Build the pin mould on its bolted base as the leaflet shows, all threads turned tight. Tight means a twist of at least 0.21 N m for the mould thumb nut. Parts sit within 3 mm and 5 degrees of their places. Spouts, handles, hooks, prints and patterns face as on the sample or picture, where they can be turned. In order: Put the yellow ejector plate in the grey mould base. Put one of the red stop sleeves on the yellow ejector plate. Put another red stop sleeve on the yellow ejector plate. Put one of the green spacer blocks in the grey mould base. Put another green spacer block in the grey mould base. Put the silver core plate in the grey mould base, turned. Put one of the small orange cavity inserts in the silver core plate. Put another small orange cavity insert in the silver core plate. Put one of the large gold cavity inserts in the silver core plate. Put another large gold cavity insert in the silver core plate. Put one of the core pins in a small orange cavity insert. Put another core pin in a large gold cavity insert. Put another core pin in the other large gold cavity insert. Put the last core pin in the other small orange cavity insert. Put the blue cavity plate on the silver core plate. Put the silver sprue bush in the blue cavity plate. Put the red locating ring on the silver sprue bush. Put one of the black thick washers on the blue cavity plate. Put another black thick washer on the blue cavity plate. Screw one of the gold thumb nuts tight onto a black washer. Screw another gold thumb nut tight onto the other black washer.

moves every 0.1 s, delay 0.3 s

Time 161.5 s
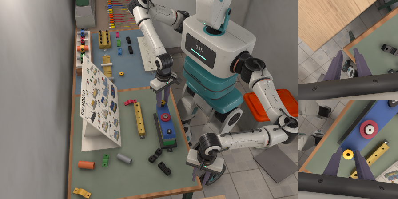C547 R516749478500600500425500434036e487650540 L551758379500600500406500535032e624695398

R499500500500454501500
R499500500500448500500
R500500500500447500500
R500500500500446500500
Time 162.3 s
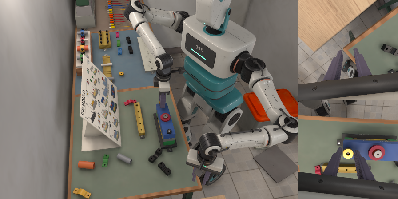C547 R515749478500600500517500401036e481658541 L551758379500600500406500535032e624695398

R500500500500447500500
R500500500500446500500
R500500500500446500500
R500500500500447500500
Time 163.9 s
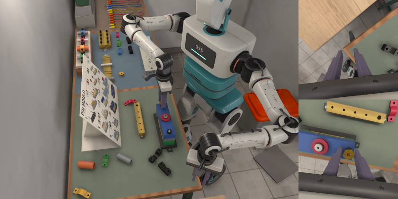C547 R515749478500600500469500595036e475675541 L551758379500600500406500535032e624695398

R500500500500447500500
R500500500500446501500
R500500500500455500500
R500500500500476500500
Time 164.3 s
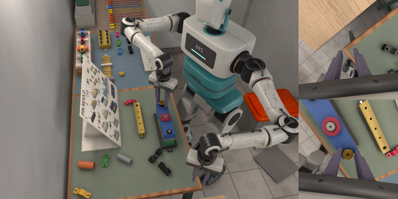C547 R515749478500600500409500542036e474678541 L551758379500600500406500535032e624695398

hold
hold
R500500500500500500464
hold
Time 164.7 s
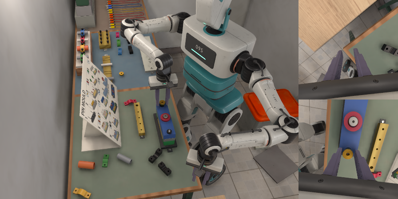C547 R515749478500600500402500481036e474680541 L551758379500600500406500535032e624695398

hold
hold
hold
hold
R499500500500509501500
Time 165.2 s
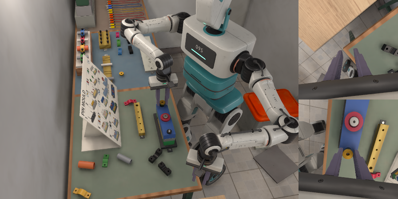C547 R516749478500600500402500480028e474680541 L551758379500600500406500535032e624695398

R499500500500530501500
R499500500500547500500
R499501500500553500500e501492501
R499500500500553500500
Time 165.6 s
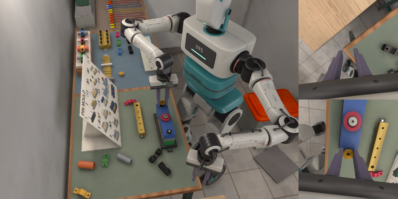C547 R516749478500600500400500501028e474680541 L551758379500600500406500535032e624695398

R499500500500553500500
R500500500500554500500
R500500499500554500500
R500500499500553500500e502491500
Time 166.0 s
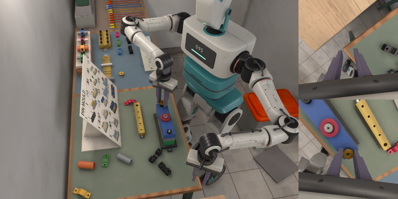C547 R515749478500600500425500566028e475678541 L551758379500600500406500535032e624695398

R500500499500553500500
R500500499500554500500
R500500499500554500500
R500500499500553500500
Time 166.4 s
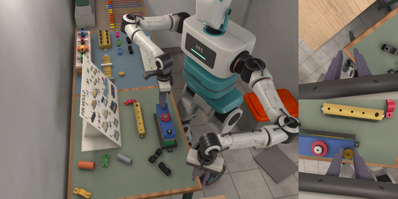C547 R515749478500600500497500600028e475675541 L551758379500600500406500535032e624695398

R500500499500553500500e503490500
R500501498500554500500
R500501498500554500500
R499500498499553500500
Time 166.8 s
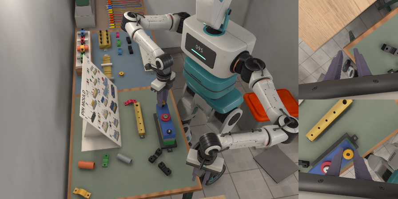C547 R515749478500600500571500570028e476672541 L551758379500600500406500535032e624695398

R499500498499553500500e504488500
R499500498500554500500
R499500498500554500500
R499500498499554500500
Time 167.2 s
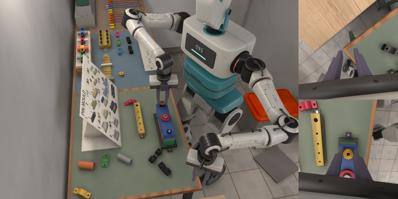C547 R516749478500600500600500495028e477668541 L551758379500600500406500535032e624695398

R499500498499554501500
R498500498500553501500
R498500498500553500500e508485499
R498501499500554501500
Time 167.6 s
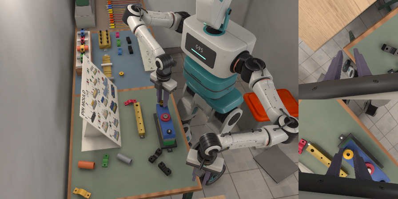C547 R516749478500600500564500423028e479663541 L551758379500600500406500535032e624695398

R498501499500554501500
R498501499500553501500
R498500499500553501500
R498500499500545500500
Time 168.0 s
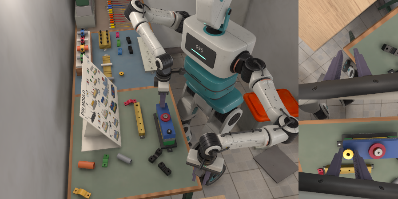C547 R516749478500600500487500401028e482657541 L551758379500600500406500535032e624695398

R498500499500524500500
R498500499500507501500
hold
hold
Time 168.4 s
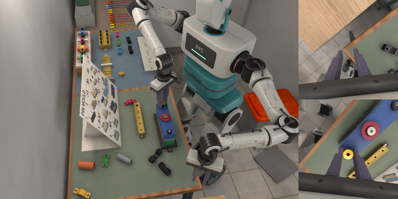C547 R516749478500600500425500433028e486651540 L551758379500600500406500535032e624695398

R500500500500500500500
hold
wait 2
R500500500500499500510
R500500500500500500508
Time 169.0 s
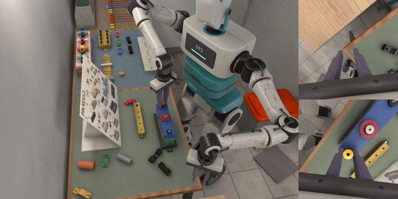C547 R516749478500600500424500435028e486651540 L551758379500600500406500535032e624695398

R500500500500500500500
hold
R500500500500494500500
R499500500500474500500
R499501500500456500500
R499500499500448500500
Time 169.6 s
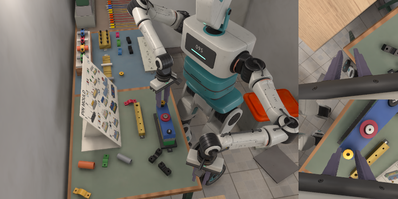C547 R516749478500600500424500435036e486651540 L551758379500600500406500535032e624695398

R500500500500447501500
R500500500500447501500
R500500500500446500500
R500500500500446500500
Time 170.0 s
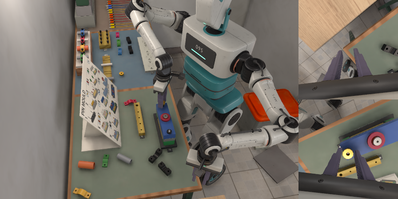C547 R515749478500600500472500404036e483656540 L551758379500600500406500535032e624695398

R500500500500447500500
R500500500500447500500e496509501
R500500499500447500500
R500501500500447500500
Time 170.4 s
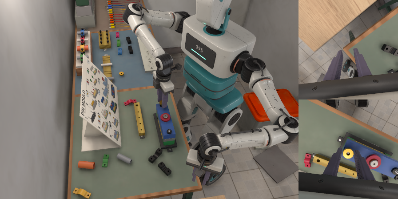C547 R515749478500600500552500414036e480662541 L551758379500600500406500535032e624695398

R500500500500447500500
R500500501500446500500
R500500500500446500500
R500500500500447500500e498506500
